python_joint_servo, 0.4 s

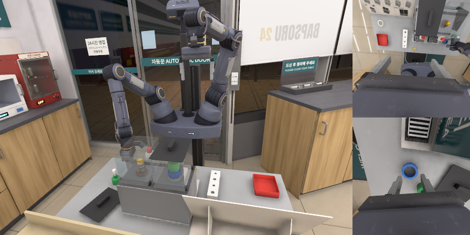R joints 7 50 -8 113 -48 18 -68, 409 -254 800, 0 0 -100, 98 20 0, 50. L joints -26 15 3 67 -19 106 25, 421 147 1310, 0 0 -100, 0 -100 0, 110. Torso joints 575. Base. Camera 1234 289 1460, -89 -27 -37, -26 96 -7
right.servo_j([0.125, 0.868, -0.141, 1.973, -0.836, 0.319, -1.182])
right.gripper.move(0.050)
left.servo_j([-0.456, 0.270, 0.058, 1.175, -0.335, 1.855, 0.443])
left.gripper.move(0.110)
torso.move(0.575)
base.move(0.000, 0.000, 0.000)

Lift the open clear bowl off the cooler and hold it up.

right.servo_j([0.088, 0.615, -0.022, 1.969, -0.628, 0.601, -1.103])
right.gripper.move(0.026)
